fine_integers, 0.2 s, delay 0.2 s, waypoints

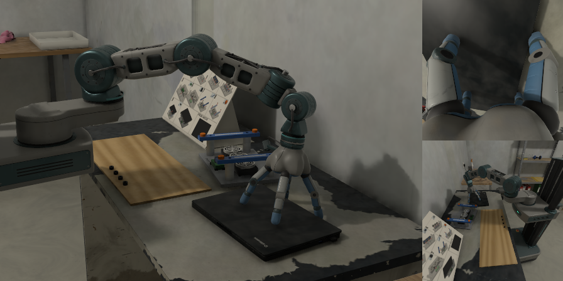R 526 -395 30, -16 0 -99, 68 -73 -11, 160, tips 0 -93 157, 98 0 156, 0 98 156, -93 0 157. Base. Camera -333 -1391 641, 52 80 -32, 84 -54 1
52579,-39480,3026,-28559,-11323,2342,16040,0,-9326,15725,9818,0,15568,0,9788,15563,-9346,0,15732,0,0,0

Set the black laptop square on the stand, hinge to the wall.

45039,-39266,3047,-28500,-11165,2498,15502,0,-9322,15728,8777,0,15921,0,8927,15885,-9338,0,15738,-24,0,-11
